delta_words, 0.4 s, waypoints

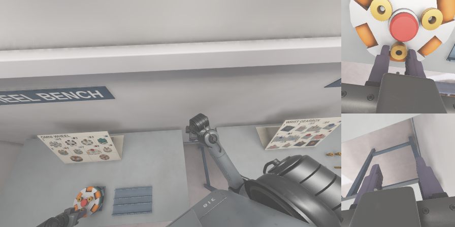R 129 691 176, 0 100 0, 7 0 100, 56. L -524 845 -249, 0 100 0, 100 0 2, 29. Base. Camera 1808, 0 91 42, 100 0 0

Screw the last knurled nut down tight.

L right 6 away 3 ccw 39 close 19 B500500500
